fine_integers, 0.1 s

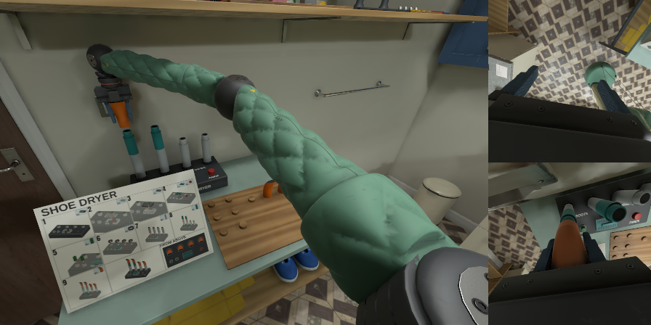R 1038 -115 365, 0 0 -100, -17 -99 0, 48. L 527 693 539, 0 0 -100, 0 -100 0, 110. Base. Head -35 33. Camera 135 -46 667, 68 -49 -54, -58 -81 1
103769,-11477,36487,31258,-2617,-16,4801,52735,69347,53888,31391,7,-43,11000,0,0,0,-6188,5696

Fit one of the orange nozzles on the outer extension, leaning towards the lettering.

103821,-11503,35943,31256,-2620,-17,3863,52751,69326,53888,31399,8,-44,11000,0,-3,3,-6177,5697
